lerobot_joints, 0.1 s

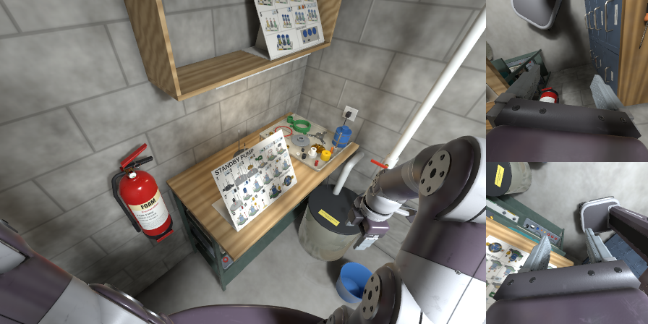R joints 27 8 15 121 1 36 -116, 331 -320 278, 2 0 -100, -100 2 -2, 64. L joints 69 -9 20 137 0 32 -52, 132 390 275, 0 -1 -100, -30 95 -1, 94. Torso joints 863. Base. Camera 17 6 863, 72 1 -69, 1 -100 0
{"right_j1.pos": 26.5, "right_j2.pos": 7.6, "right_j3.pos": 15.1, "right_j4.pos": 120.9, "right_j5.pos": 0.8, "right_j6.pos": 35.8, "right_j7.pos": -116.2, "right_grip.pos": 68, "left_j1.pos": 69.0, "left_j2.pos": -8.8, "left_j3.pos": 20.3, "left_j4.pos": 136.8, "left_j5.pos": 0.0, "left_j6.pos": 31.9, "left_j7.pos": -51.7, "left_grip.pos": 100, "t1.pos": 862.9, "forward.pos": 0.0, "left.pos": 0.0, "turn_left.pos": 0.0}

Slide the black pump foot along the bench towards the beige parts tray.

{"right_j1.pos": 26.7, "right_j2.pos": 7.9, "right_j3.pos": 15.1, "right_j4.pos": 120.6, "right_j5.pos": 0.9, "right_j6.pos": 35.9, "right_j7.pos": -116.4, "right_grip.pos": 68, "left_j1.pos": 68.9, "left_j2.pos": -8.9, "left_j3.pos": 20.3, "left_j4.pos": 137.0, "left_j5.pos": 0.1, "left_j6.pos": 32.0, "left_j7.pos": -51.7, "left_grip.pos": 100, "t1.pos": 862.9, "forward.pos": 17.3, "left.pos": -18.6, "turn_left.pos": 2.1}
